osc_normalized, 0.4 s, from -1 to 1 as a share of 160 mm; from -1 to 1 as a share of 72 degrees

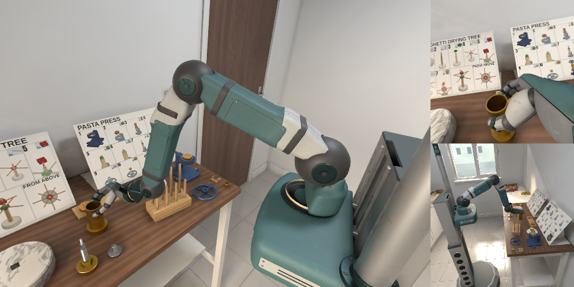R 676 167 953, 43 64 -64, 83 -55 0, 46, tips 15 16 125, 24 76 126, 6 76 126. Base. Camera 78 519 1528, 39 -80 -45, -88 -47 8

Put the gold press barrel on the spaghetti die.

[-0.001, -0.009, 0.066, 0.000, 0.000, 0.000, 0.43, 0.007, 0.129, -0.026, -0.007, -0.065, -0.013, 0.001, -0.060, -0.020, 0.000, 0.000, 0.000]
